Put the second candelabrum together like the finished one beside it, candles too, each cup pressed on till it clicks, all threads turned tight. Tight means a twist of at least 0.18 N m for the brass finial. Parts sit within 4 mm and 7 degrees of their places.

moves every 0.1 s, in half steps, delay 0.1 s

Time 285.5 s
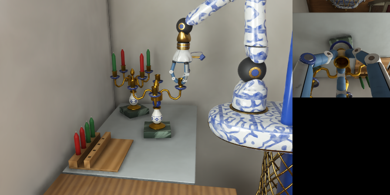C518 R541583562496600499434496425020t500483645i515509646m483510646e606481530

hold
hold
hold
hold
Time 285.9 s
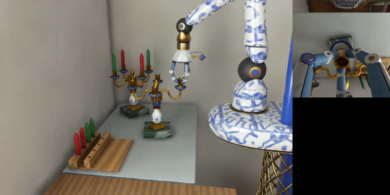C518 R540583562496600499434496425020t500483645i515509646m482510646e606481530

R500512500
R498522501t500528482i462480467m537479470
R498526501i461480466m537479469
R499526498
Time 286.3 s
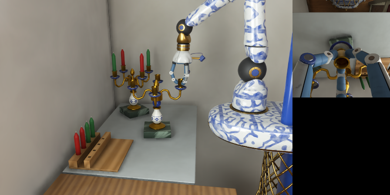C518 R540585562496600499434496425020t500484645i515509646m482510646e605481530

R499522498i462479467m538479469
R500514500
R500504500t500528482i465477469
R500496500
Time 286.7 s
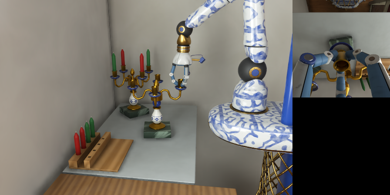C518 R540586562496600499434496425019t500484645i513511645m482509645e604481530

R500496500
hold
hold
R498496501499500498500
R496494500499500494500
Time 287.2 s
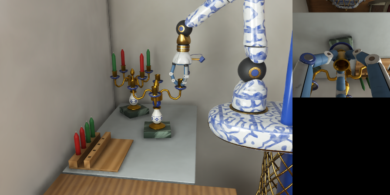C518 R540586562496600499434496425019t500484645i513510645m482509646e604481530

R496492500499500491500
R496492500499500491500
hold
hold
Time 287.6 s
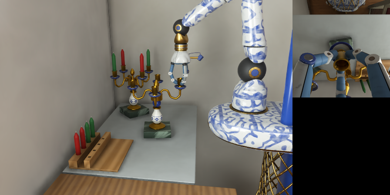C518 R540585562501600498434499425019t500484645i514510645m482509646e601481530

R500498500
Ri464477468m538479469
R500500500499500503500t500522487i471482478m530483479
R503500501499500510500t500508497i489493495m512494495
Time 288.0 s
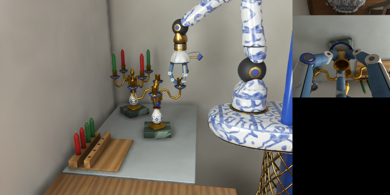C518 R539585562501600498434499425020t500483645i514510646m482509646e601481530

R504502500497500515500t500499500i500500501m500501500
R504500500500500512500t500499500i501501500m499501500
R500500500t500499499i501501499
Rt500499499i501501499m499501499
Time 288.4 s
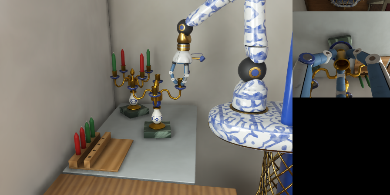C518 R540585562493600497434494425025t500481645i516512646m480510647e606481530

R500498500t500498499i502501499m498501499
R500490500t500498500
R500484500m499501500
R500488500t500498501i503501501
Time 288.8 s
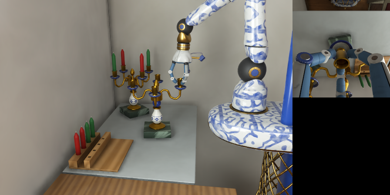C518 R540583562493600497434494425029t500479645i517512646m478511646e606481530

Rt500497501i504501501m500501501
Rt500497501i504500501
hold
Rt500501501i498498500m502499500
Rt500503501i496497500m505498500
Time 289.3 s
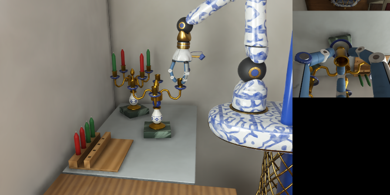C518 R540583562494600497434494425033t500476646i521512647m478512647e607481530

Rt500504500
Rt500505500i496497500m505498500
Rt500505500i496498500m500500499
Rt500501500i499500500m501499500
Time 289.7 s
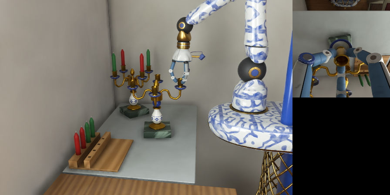C518 R540583562494600497434494425025t500481647i518510647m481511647e607481530

Rt500514493i481489489m520488489
Rt500526484i468481475m534480475
Rt500527482i466480472m536480472
Rt500527483m534481473
Rt500526484i467481474
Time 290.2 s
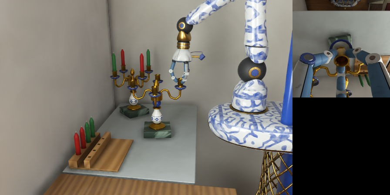C518 R540583562494600497434494425021t500483645i516509646m483510646e607481530

hold
hold
R502504499499500505500
R503510501497500511500
R503516501
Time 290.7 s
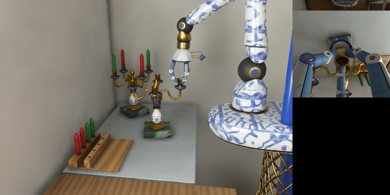C518 R540583562491600497434492425021t500483645i516509646m483510646e608481530

R500524500t500528482i463479469m537478469
R497532499t500531478i460477463m540476464
R497536499t500534474i458476457m542475458
R497528499t500534475i458475458
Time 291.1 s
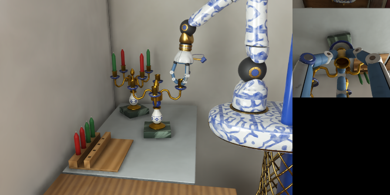C518 R540586562489599496435490425019t500484644i515510645m484509645e606481530

Ri459475459
R497508499t500532477
R497500499
R497500499
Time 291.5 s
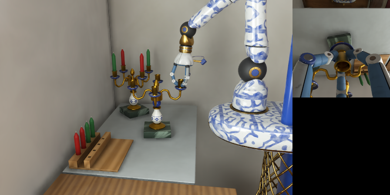C518 R540587562489599496434490425019t500485643i515510645m483509645e607481530

hold
hold
R499500498501500502500
R500498496502500503500
R500498496502500503500
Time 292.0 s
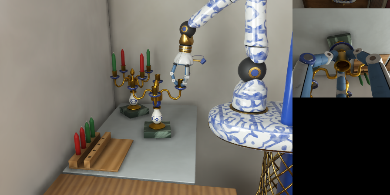C518 R540586562488599497435490425019t500485644i515510645m483509645e608481530

hold
Rt500529481i463477467m539478466
Rt500528482i464477468m539479467
Rt500523486i469481476m533482476
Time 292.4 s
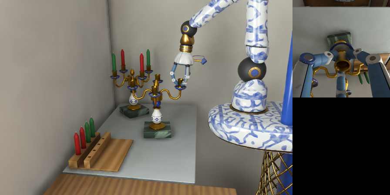C518 R540586562487599497435489425019t500484644i515510645m483509645e609481530

Rt500509496i488493494m513493494
Rt500500499i499500500m500500501
Rt500499500i500501500m499500500
R500502500t500499499i501501499m499501499
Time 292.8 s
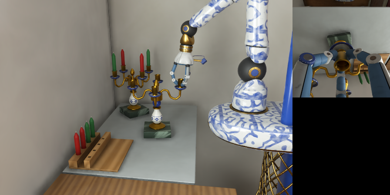C518 R540586562487599497435489425023t500482644i516511646m481510647e609481530

Rt500499500m499501499
Ri501501499
Rt500499500
hold
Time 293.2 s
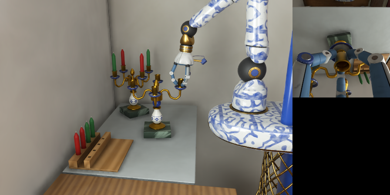C518 R540586562487599497435489425026t500481644i517512645m480511646e609481530

hold
R500498500
R500488500
R500478500
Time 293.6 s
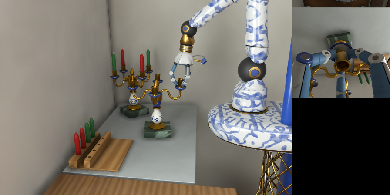C518 R540585562487599497435489425027t500480644i517512645m480511646e609481530

R500482500
hold
hold
hold
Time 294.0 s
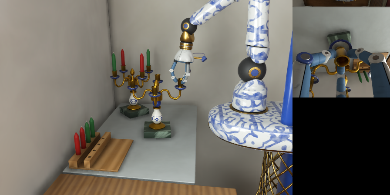C518 R540583562487599497435489425027t500480644i518513645m480511646e611481529

Rt500498503i502499502m501500501
Rt500500503i500498502m503499501
Rt500501502
Rt500505500i497497500m505498500
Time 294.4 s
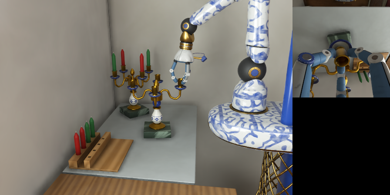C518 R540583562487599497435489425027t500479647i519511647m481511647e611481529

Rt500506500i496497500m501500500
Rt500509496i490494495m511494495
Rt500525485i469482478m531481477
R500500500t500532477i461477465m539477465
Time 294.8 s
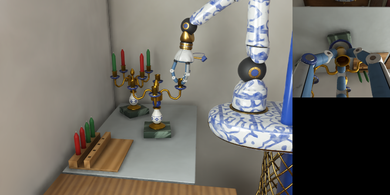C518 R540583562487599497435489425022t500482647i517510646m483510647e611481529

Ri463478467m538478466
Rt500530480i463478468m538478467
hold
hold
R500494500496498498500
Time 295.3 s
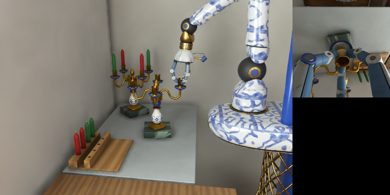C518 R540583562487599497435489425020t500484646i516511646m484510646e611481529

R498490501493498495500
R499488503
R501488502t500532477i460476462m541476461
Rt500534475i458475458m542475458
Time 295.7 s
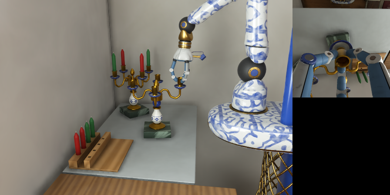C518 R540581562489599494435488425020t500484645i516511646m484510646e609481530

Rt500537470i456473451m545473451
R502498499499500498500t500539468i455473448m546473447
Rt500538469m546473448
hold
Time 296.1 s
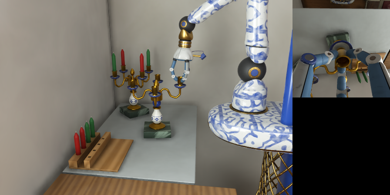C518 R540581562490599494435488425020t500484645i516511646m484510646e609481530

hold
R500494500499500498500
R500490500500500496500
hold
hold
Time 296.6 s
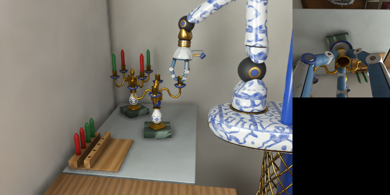C518 R540580562491599494435489425020t500484645i516511646m484510646e608481530

hold
R503502501
R503506501
R503508501
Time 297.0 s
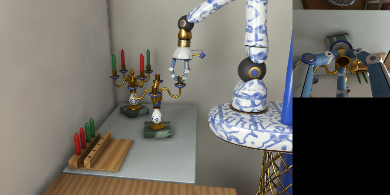C518 R540581562491599493435489425020t500484645i516511646m484510646e608481530

R500508500
R500508500
R500506500
R501504502
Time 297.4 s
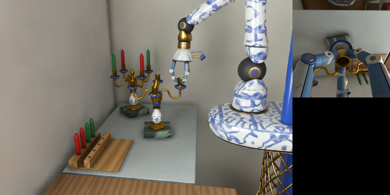C518 R540583562491599493435489425020t500485645i516511646m484510646e607481530

R501502502
hold
hold
R500506500
R500512500
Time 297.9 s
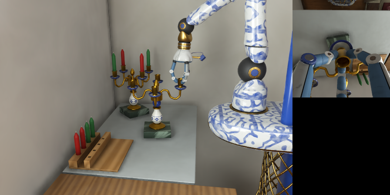C518 R540583562491599493435489425020t500485645i516511645m484511646e606481530

R498516501
R498520501t500537471m546473447
hold
R497516499t500538469i456472451m546473449
